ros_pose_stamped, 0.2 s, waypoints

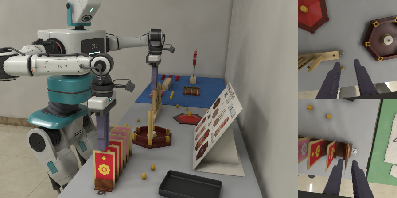R 452 -449 161, 0 0 -100, 18 -98 0, 20. L 404 154 214, 1 0 -100, 20 -98 0, 32. Base. Camera 869 -1168 559, -33 90 -28, 93 36 3
right_pose: {position: {x: 0.4516, y: -0.4495, z: 0.1612}, orientation: {x: 0.996, y: 0.090, z: 0.000, w: 0.002}}
right_gripper: {position: 0.0201}
left_pose: {position: {x: 0.4042, y: 0.1536, z: 0.2145}, orientation: {x: 0.995, y: 0.102, z: 0.003, w: 0.000}}
left_gripper: {position: 0.0323}
base: {forward: 0.0000, left: 0.0000, turn_left: 0.000}

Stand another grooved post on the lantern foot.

right_pose: {position: {x: 0.4514, y: -0.4492, z: 0.1613}, orientation: {x: 0.996, y: 0.090, z: 0.000, w: 0.002}}
left_pose: {position: {x: 0.3878, y: 0.2058, z: 0.2105}, orientation: {x: 0.995, y: 0.098, z: -0.001, w: 0.000}}
base: {forward: -0.0002, left: 0.0000, turn_left: 0.000}
